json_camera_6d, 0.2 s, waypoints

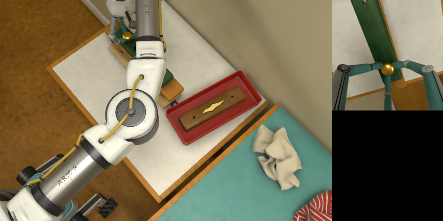R -122 -235 1008, -3 32 95, -99 -13 1, 23, tips 0 -18 199, 16 9 199, -15 9 198. Camera 1018, 3 -33 -94
{"arm": {"position": [-0.122, -0.235, 1.008], "rotation": [-0.123, 0.938, -0.323, -0.992, -0.127, 0.008], "gripper": 0.023, "thumb": [0.000, -0.018, 0.199], "index": [0.016, 0.009, 0.199], "middle": [-0.015, 0.009, 0.198]}}

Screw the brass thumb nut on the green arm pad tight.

{"arm": {"position": [-0.122, -0.235, 1.008], "rotation": [-0.714, 0.655, -0.249, -0.700, -0.683, 0.209], "gripper": 0.008, "thumb": [0.000, -0.010, 0.196], "index": [0.003, 0.003, 0.194], "middle": [-0.003, 0.003, 0.194]}}
